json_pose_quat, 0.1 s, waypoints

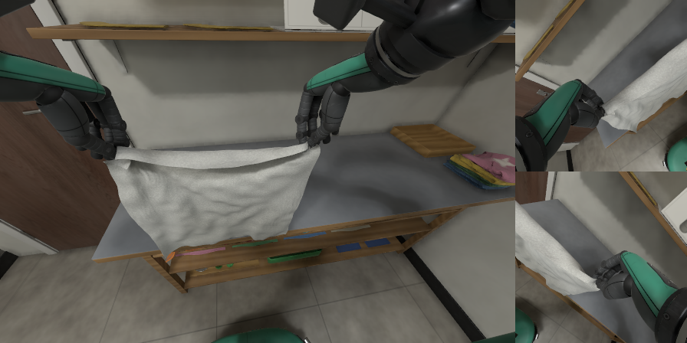R 377 -145 1127, 2 0 -100, 98 19 2, 0, tips 17 49 120, 29 54 125, 4 53 124, -13 49 121, -27 51 109. L 376 158 1129, 2 0 -100, -99 16 -2, 0, tips 14 -50 120, 17 -60 126, 5 -50 123, -13 -50 121, -27 -51 109. Base. Head -9 34. Camera 151 -13 1282, 73 -12 -68, -15 -99 2
{"right": {"position": [0.377, -0.145, 1.127], "rotation": [0.007, 0.635, 0.773, 0.007], "gripper": 0.000, "thumb": [0.017, 0.049, 0.120], "index": [0.029, 0.054, 0.125], "middle": [0.004, 0.053, 0.124], "ring": [-0.013, 0.049, 0.121], "little": [-0.027, 0.051, 0.109]}, "left": {"position": [0.376, 0.158, 1.129], "rotation": [0.005, -0.649, 0.760, -0.008], "gripper": 0.000, "thumb": [0.014, -0.050, 0.120], "index": [0.017, -0.060, 0.126], "middle": [0.005, -0.050, 0.123], "ring": [-0.013, -0.050, 0.121], "little": [-0.027, -0.051, 0.109]}, "base": [0.000, 0.000, 0.000], "head": [-0.151, 0.600]}

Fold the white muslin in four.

{"right": {"position": [0.377, -0.146, 1.113], "rotation": [0.008, 0.632, 0.775, 0.013], "thumb": [0.019, 0.071, 0.107], "index": [0.019, 0.038, 0.117], "middle": [0.004, 0.046, 0.121]}, "left": {"position": [0.376, 0.158, 1.114], "rotation": [0.010, -0.657, 0.754, -0.008], "thumb": [0.019, -0.072, 0.107], "index": [0.020, -0.036, 0.116], "middle": [0.005, -0.046, 0.121], "ring": [-0.013, -0.050, 0.122], "little": [-0.027, -0.052, 0.109]}, "head": [-0.154, 0.600]}
